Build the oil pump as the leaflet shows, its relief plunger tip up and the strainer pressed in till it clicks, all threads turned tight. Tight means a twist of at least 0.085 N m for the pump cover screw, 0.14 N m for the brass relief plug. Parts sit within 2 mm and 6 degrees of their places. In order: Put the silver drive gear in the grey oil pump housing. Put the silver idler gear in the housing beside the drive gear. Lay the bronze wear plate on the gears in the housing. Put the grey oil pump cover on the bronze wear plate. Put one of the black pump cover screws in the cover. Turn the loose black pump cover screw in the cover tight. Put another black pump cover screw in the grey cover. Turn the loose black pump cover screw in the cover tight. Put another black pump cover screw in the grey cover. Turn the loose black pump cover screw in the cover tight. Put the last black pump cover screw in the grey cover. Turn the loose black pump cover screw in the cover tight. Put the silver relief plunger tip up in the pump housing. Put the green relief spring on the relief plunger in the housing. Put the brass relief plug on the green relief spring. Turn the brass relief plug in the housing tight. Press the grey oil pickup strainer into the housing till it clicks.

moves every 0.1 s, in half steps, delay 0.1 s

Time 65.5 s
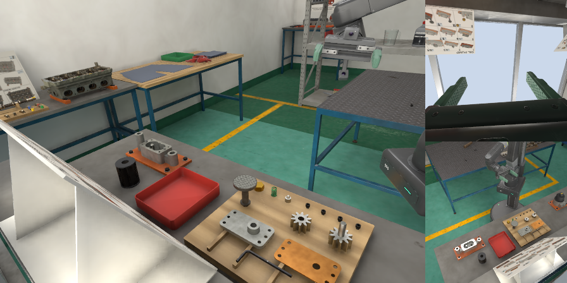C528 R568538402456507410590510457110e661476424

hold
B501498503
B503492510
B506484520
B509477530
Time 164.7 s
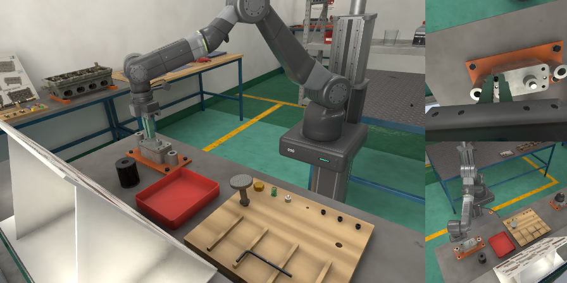C528 R439603457501600500566500424009e523509468

hold
hold
hold
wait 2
R504482500
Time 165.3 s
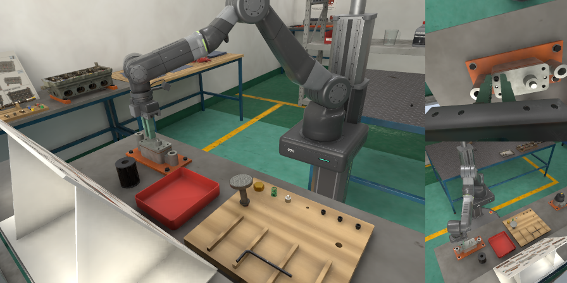C528 R439603457500600500566500425015e523509468

R504464498500496502500
R511456489498486506500
R520458474497474512507
R533466457497458518500
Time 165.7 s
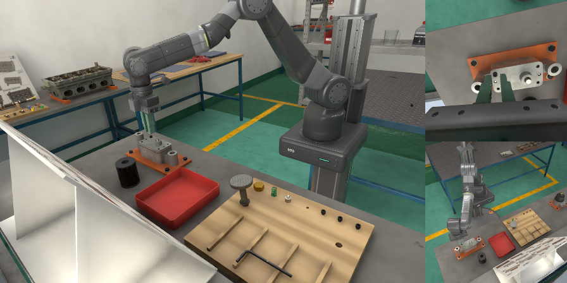C528 R440596456497600499571501430015e529504468

R542474445498444522500
R547482438498440522500
R551486438500440522500
R553490438502438522500
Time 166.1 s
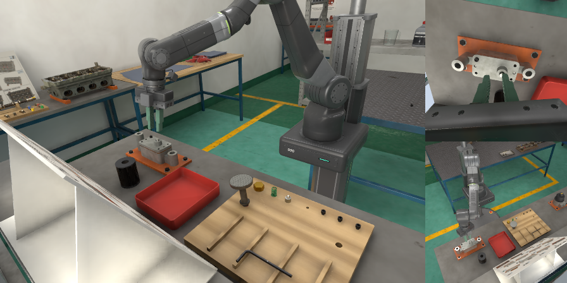C528 R448592445484599494590512459022e539496466

R555490438502438522500
R557492437503440520500
R559492435505440518500
R561494435505440518500
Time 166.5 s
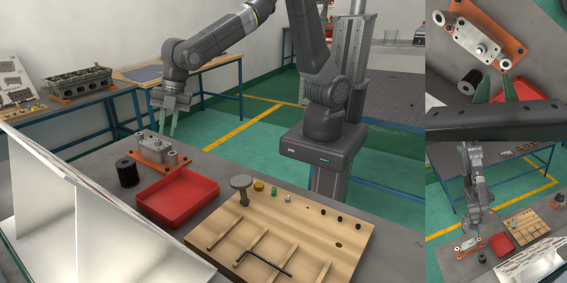C528 R459590431473595487596528504022e552490465

R563496437505440518500
R565496437507442516500
R567496437509442515500
R570496439511440515500
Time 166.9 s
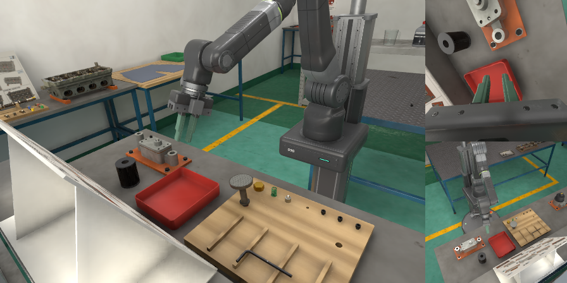C528 R475589415468592477576539551022e564485463

R572498440511440513500
R574498440513442511500
R574498440515442511500
R576500442515440509500
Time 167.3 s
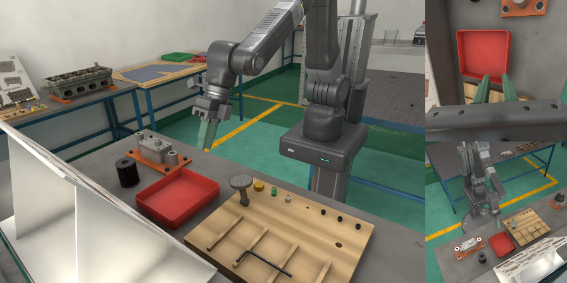C528 R490589401470591473541538583022e571484461

R578502444515440507500
R578502448517442507500
R578500448517442507500
R580502450516440505500
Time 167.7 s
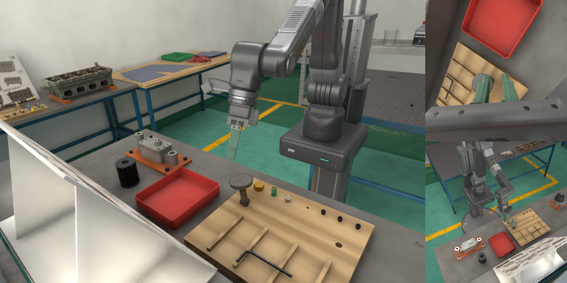C528 R505590390476593472504530595022e575483459

R581504452518440503500
R581504456520440500500
R581506458520440500500
R579508460520438498500
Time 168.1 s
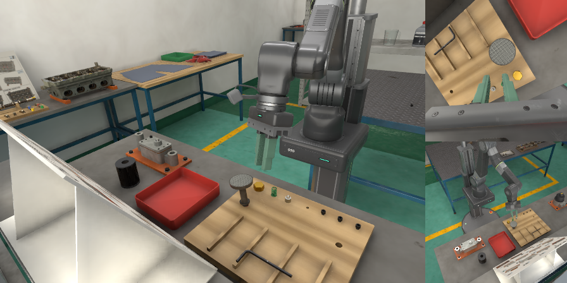C528 R525591378486596478454514588022e580485453

R579510462520438498500
R580512464522440496500
R576516468522440494500
R566526473520448495500
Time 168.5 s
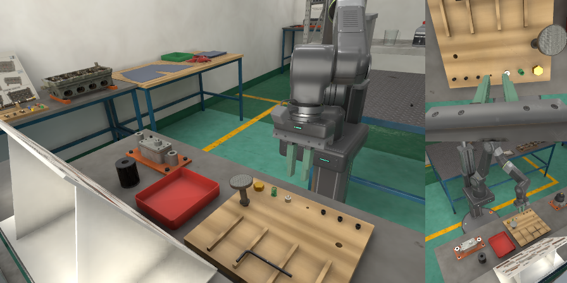C528 R542593370495599490419502559022e584488444

R555532480516458495500
R535538489512472495500
R516538497506486498500
R506532502502494498500
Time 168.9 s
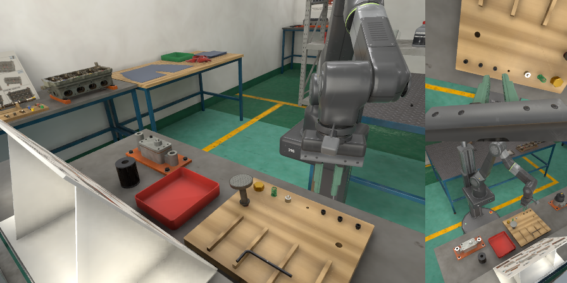C528 R552600365500600500407500535022e585492437

R502522502
R500510502
hold
hold
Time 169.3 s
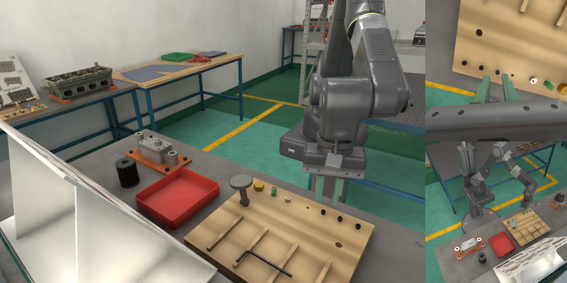C528 R553606365500600501406500533022e584494433

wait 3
R498498504
hold
R498498504
hold
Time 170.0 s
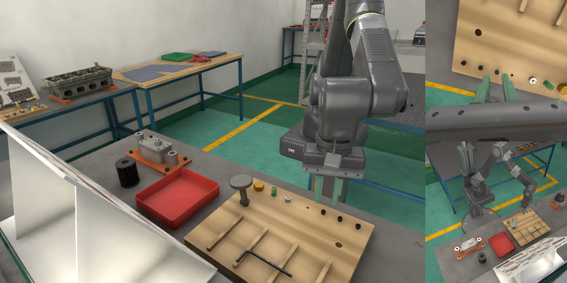C528 R552605365500600501406500533022e584494434

hold
R500508502
R500516504498502502500
R498518504
R498514502
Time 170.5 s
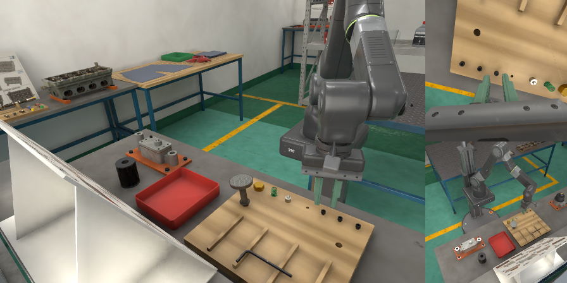C528 R552608366500600500406500534022e584494433

R500514502
R500514502
R500512502
R500510502
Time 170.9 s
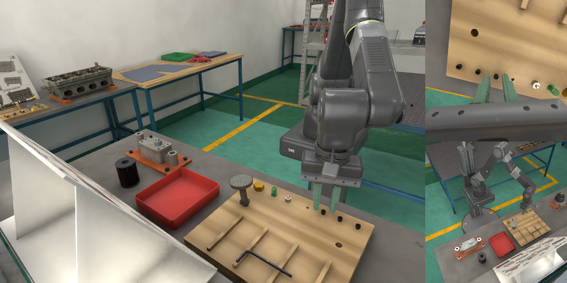C528 R552611366500600500406500534022e584495431

R500506502
R500504504
hold
hold
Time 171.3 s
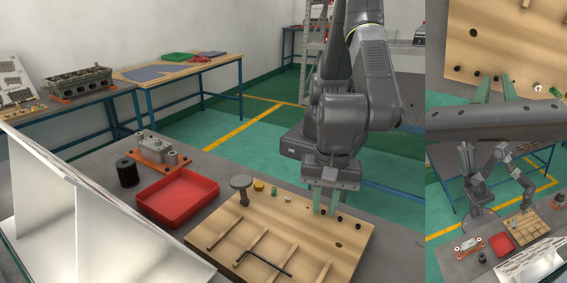C528 R552613366500600500406500534022e584496430

R500498500500500500478
hold
hold
hold
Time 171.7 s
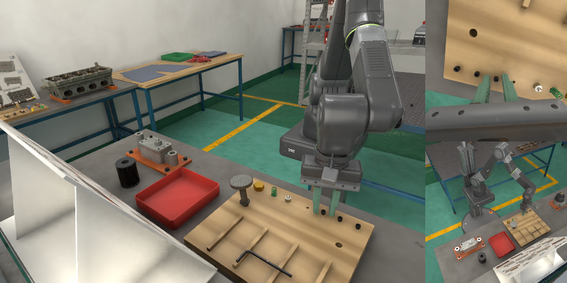C528 R552613365500600500406500534009e583496430

hold
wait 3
R500482504
R500464504
R498446504
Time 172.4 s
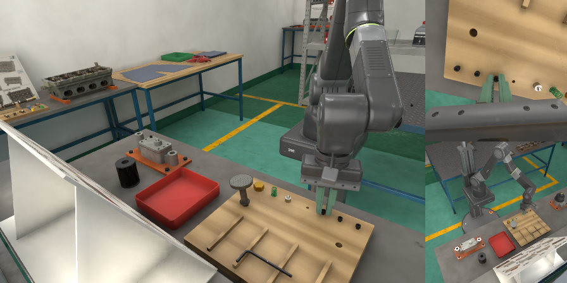C528 R552611366500600500406500534009e584495432

R492434505496496500500
R467420515488484505500
R440416527481472509500
R417432538477462518500
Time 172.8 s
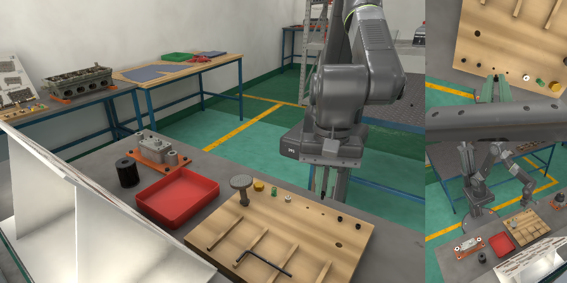C528 R547595367497600494403499526009e584488444

R399456546478454524500
R392474552482450527500
R390482556486450531500
R392486560494450533500
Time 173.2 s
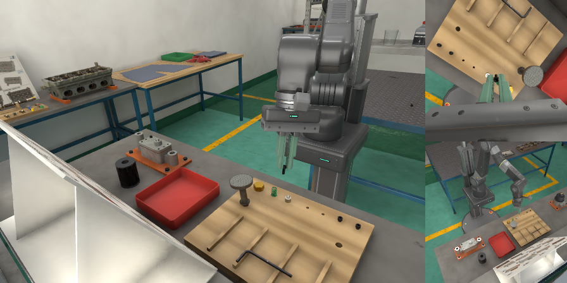C528 R528587376487597478401486497009e581484454

R393490564500452532500
R395494566508454531500
R395496568514454529500
R397500572520454525500
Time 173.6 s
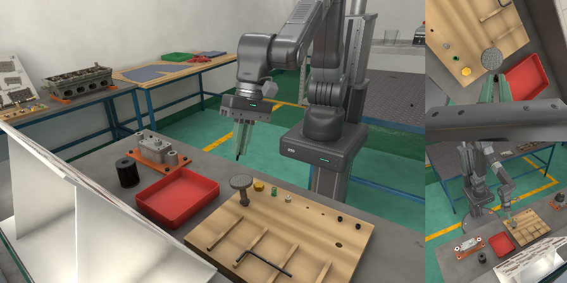C528 R502585391474592470417463458009e574483462

R399500574524454520500
R403502575527454514500
R406504577531452508500
R408508579532450502500
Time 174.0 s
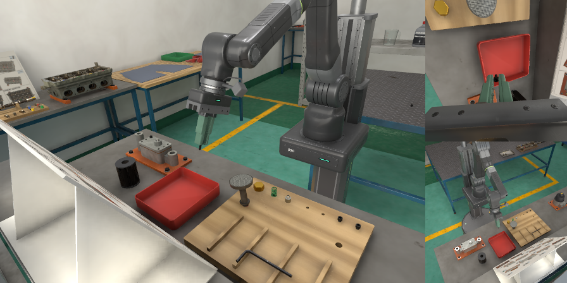C528 R479585408472593477443465426009e564486462

R410510579532450496500
R414512581531450488500
R420514578529450482500
R433518569522454478500
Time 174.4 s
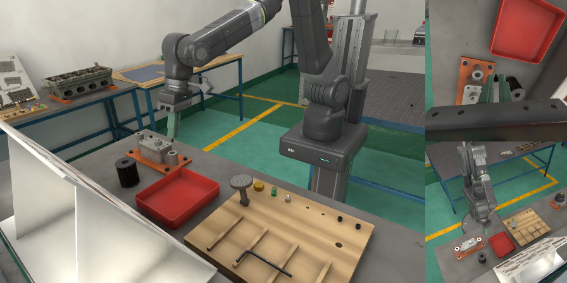C528 R460588425484598491475487404009e546494460

R448524556516462479500
R469530536509474485500
R486532521505486492500
R497526508504494496500
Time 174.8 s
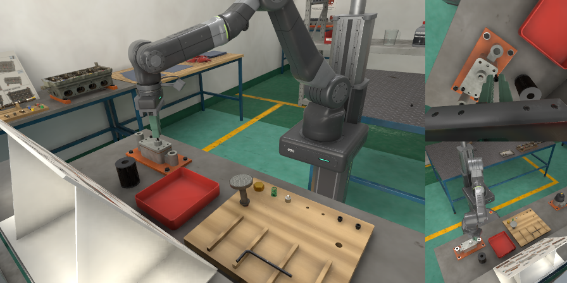C528 R450593435498600499498499400009e534502460

R500520502
R502510500
hold
hold
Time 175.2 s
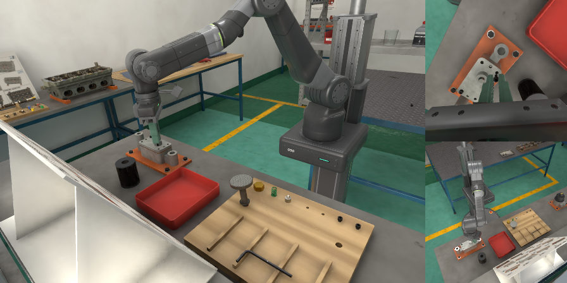C528 R449598436500600501501501400009e532505459

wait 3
R504498498
hold
R504498500
hold
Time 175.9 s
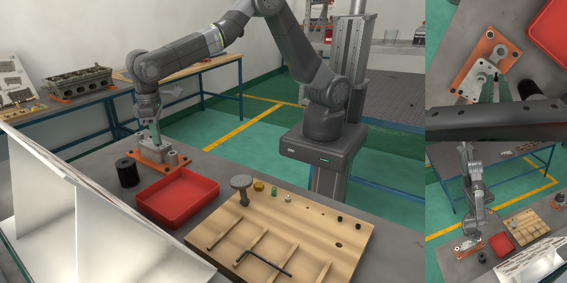C528 R449598436500600501500501400009e532505459

hold
R502500500
R502504500498500500500
R504506500
R504506502
R502506500
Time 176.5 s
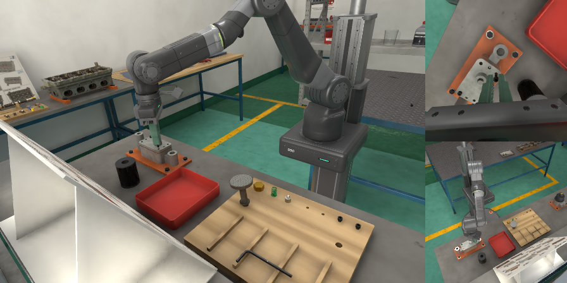C528 R449599436500600500500500400009e532505459

R502506500
R504508500
R504508500
R502508500
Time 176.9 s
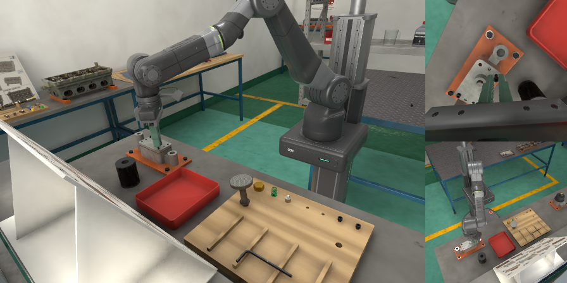C528 R449601436500600500500500400009e531505458

R502508502
R502508502
R502506502
hold
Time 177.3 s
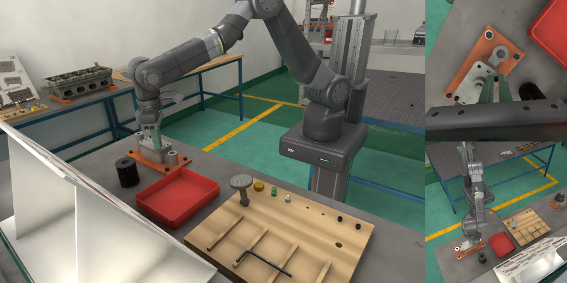C528 R449603436500600500500500400009e530506458

hold
R502504502500548500500
R502504502500596500500
R502504502502612500500
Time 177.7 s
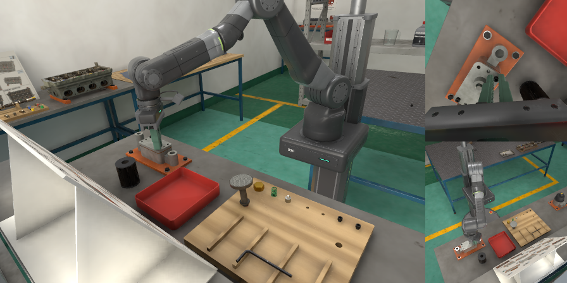C528 R449603436500600499486499401009e530506458

R502504502502614500500
R502504502502614500500
R502504502502614500500
R502504502502616500500
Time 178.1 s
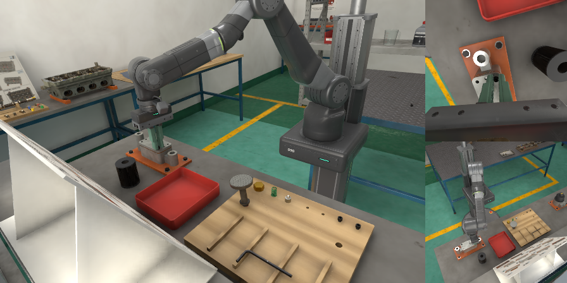C528 R449603436500600500411500454009e530506458

R502504502502616502500
R502504502502614502500
R502504502500614500500
R502504502500616500500
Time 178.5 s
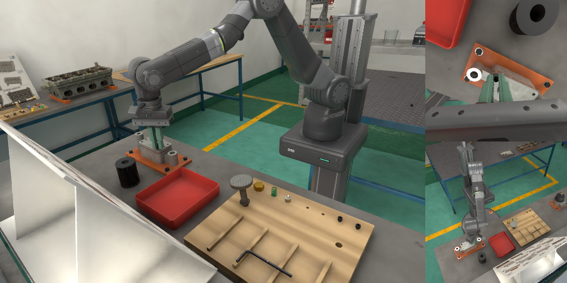C528 R449603436499600501407499537009e530506458

R502504502500616500500
R502504502500614500500
R502504502502614500500
R502506502502616500500
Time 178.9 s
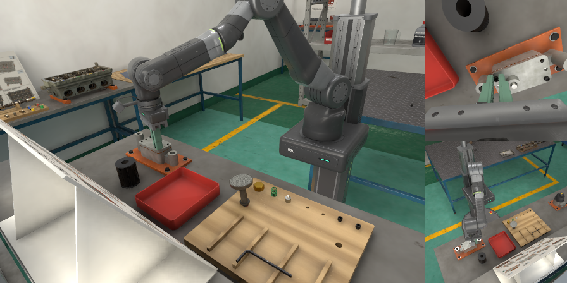C528 R449603436500600500468500595009e530506458

R502506502500616500500
R502506502500616500500
R502506502500614500500
R502506502502614500500
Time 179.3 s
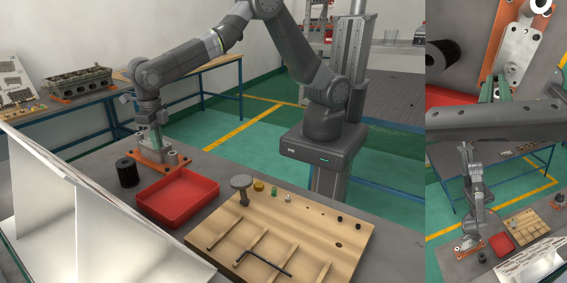C528 R449603436501600500552500586009e530506458

R502506502502616500500
R502506502502616500500
R502506502500614502500
R502506502500614502500
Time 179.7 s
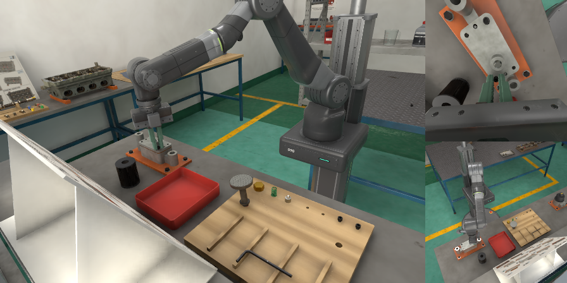C528 R449603436501600500599499516009e530506458

R502506502502616500500
R502506502502616500500
R502506502500606500510
R502506502500566500504
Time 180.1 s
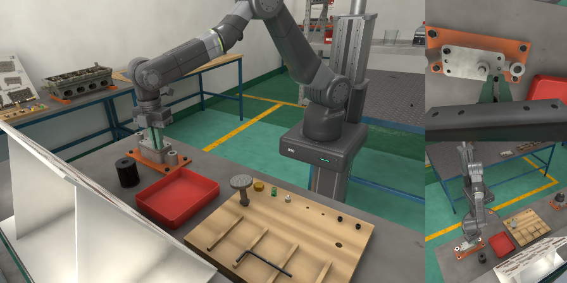C528 R449603436500600500577500436009e530506458

R502504502500524500500
R502502502
hold
hold
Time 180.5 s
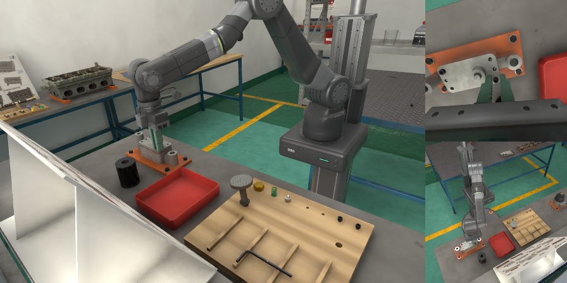C528 R449604436500600499563499423012e530506458

R502498500500492500500
R502498500500452500500
R502498500500406500500
R504498500500386500500
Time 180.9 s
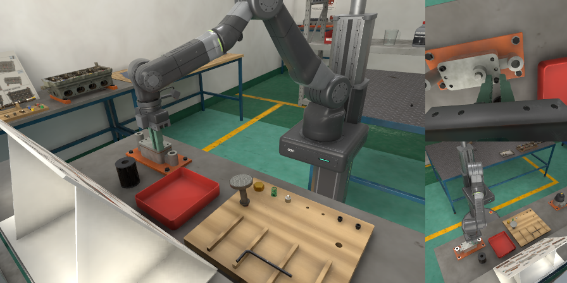C528 R449604436501600499581499441013e530506458

R504498502500382500500
R504498502498382500500
R502498500498382500500
R502498500500382500500
